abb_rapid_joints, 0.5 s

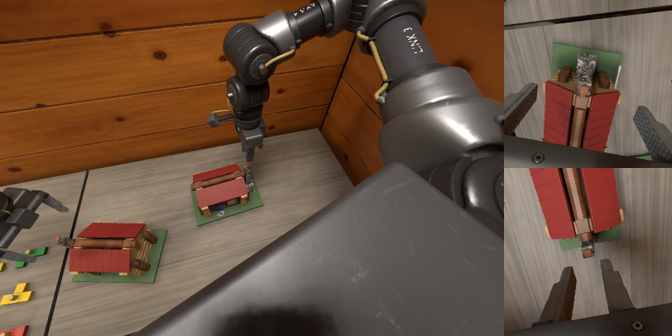R joints 108 35 -114 123 -69 5 -81, 444 -231 1030, 0 3 -100, 97 -22 0, 29. L joints 104 40 -115 106 -72 6 27, 509 302 1007, 0 0 -100, 80 -61 0, 110. Torso joints 815. Base. Camera 111 -38 1500, 49 -31 -82, -53 -85 0
T_ROB_R: MoveAbsJ [108.3,34.9,-114.4,123.5,-68.9,4.9,-80.7], vmax, fine, tool0;
T_ROB_R: g_MoveTo 29.2;
T_ROB_L: MoveAbsJ [103.7,39.8,-114.7,105.7,-72.2,6.0,27.2], vmax, fine, tool0;
T_ROB_L: g_MoveTo 110.0;
Set_torso [814.9];
Set_base [0.0,0.0,0.0];

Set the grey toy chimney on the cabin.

T_ROB_R: MoveAbsJ [113.1,35.3,-111.9,124.2,-71.4,11.0,-79.9], vmax, fine, tool0;
T_ROB_L: MoveAbsJ [103.8,39.8,-114.7,105.7,-72.2,6.1,27.2], vmax, fine, tool0;
